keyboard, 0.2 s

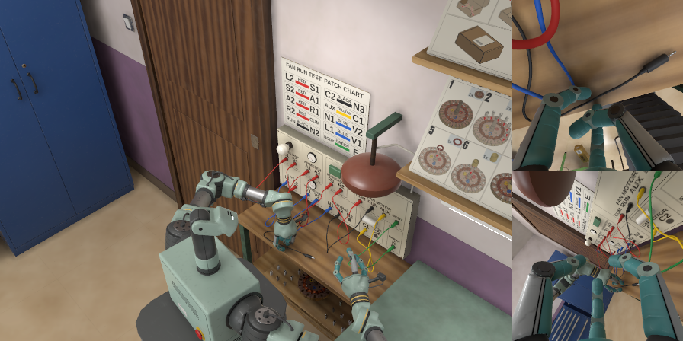R 220 1316 1136, -8 -14 99, -1 99 14, 40, tips 0 -28 146, 24 14 147, -24 14 147. L 20 1536 1394, 5 100 -2, 82 -6 -56, 29, tips 0 -28 103, 17 -10 146, -17 -10 146. Base. Camera 1551, -4 63 78, 100 7 0

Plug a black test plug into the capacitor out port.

L> z22 thumb 0 0 -2 index 4 -2 1 middle -5 -2 1
